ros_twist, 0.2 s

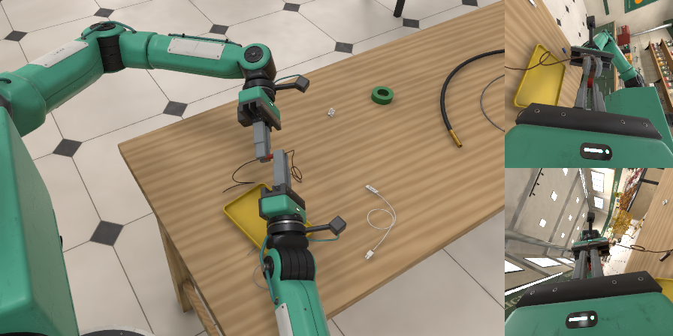R 556 79 171, 35 88 32, 51 11 -86, 9. L 533 110 161, -35 -88 -32, -51 -10 85, 9. Camera 259 -420 789, 29 60 -75, 91 -42 1

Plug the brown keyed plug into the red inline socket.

right_twist: {linear: {x: -0.003, y: -0.002, z: -0.002}, angular: {x: 0.00, y: 0.00, z: 0.00}}
right_gripper: {position: 0.000}
left_twist: {linear: {x: 0.000, y: 0.000, z: 0.000}, angular: {x: 0.00, y: 0.00, z: 0.00}}
left_gripper: {position: 0.000}
